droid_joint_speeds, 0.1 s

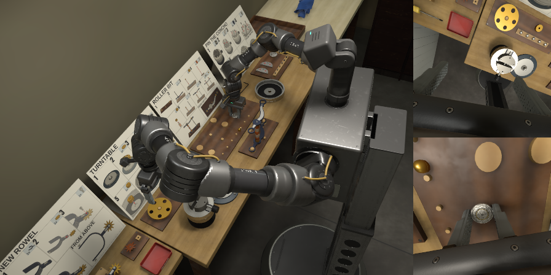R joints 82 40 -123 78 -51 1 -135, 534 -393 873, 0 0 -100, 100 -9 0, 35. L joints 128 33 -128 95 -72 30 147, 549 315 1230, 0 0 -100, 0 -100 0, 110. Torso joints 879. Base. Camera 34 868 2261, 32 -58 -75, -93 -36 -12

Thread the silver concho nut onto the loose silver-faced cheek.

[0.24, 0.12, 0.03, 0.37, -0.20, -0.06, 0.08, 1.00, 0.01, 0.01, 0.00, 0.02, 0.00, 0.00, 0.01, 0.00, -0.001, 0.000, 0.000, 0.00]
